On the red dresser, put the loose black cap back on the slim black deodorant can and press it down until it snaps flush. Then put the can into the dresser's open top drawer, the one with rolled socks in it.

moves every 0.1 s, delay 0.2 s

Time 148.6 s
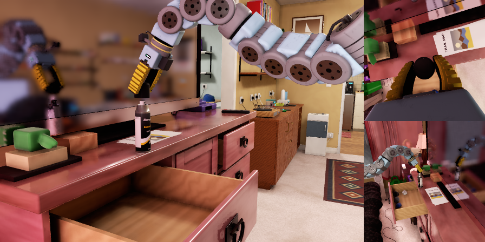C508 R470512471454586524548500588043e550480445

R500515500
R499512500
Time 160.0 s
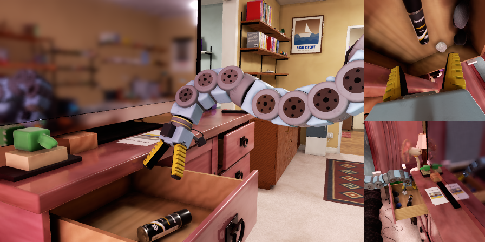C508 R486566444461585464568500426092e558520435

hold
hold
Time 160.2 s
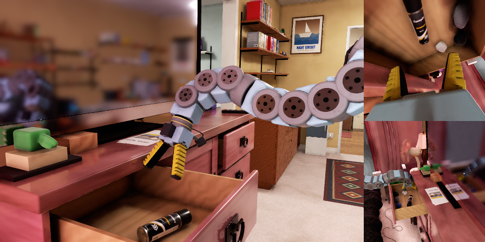C508 R486566444461585464568500426092e558520435

hold
hold
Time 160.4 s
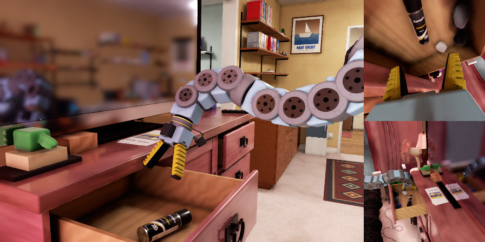C508 R486566444461585464568500426092e558520435

done
